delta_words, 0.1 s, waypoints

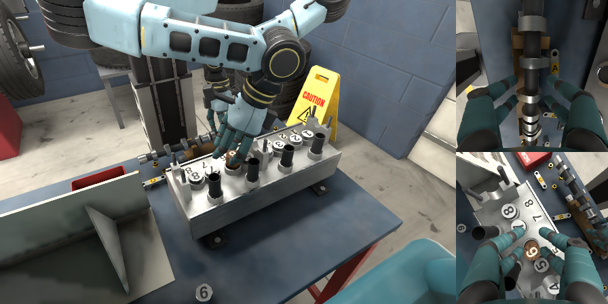R -5 350 401, -39 92 2, 4 0 100, 20, tips 19 -18 131, 19 18 131, -19 21 132, -19 -21 132. L -11 462 608, 10 98 -19, 47 -21 -85, 42, tips 19 29 131, 19 -29 131, -19 -29 131, -19 29 131. Base. Camera 509, 0 66 75, 100 0 0

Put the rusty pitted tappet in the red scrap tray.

R up 1 tipaway 0 close 1t500500500i500501500m500491497r500509497 L left 1 cw 1 open 1t500500500i500500500m500500500r500501500 B500500500
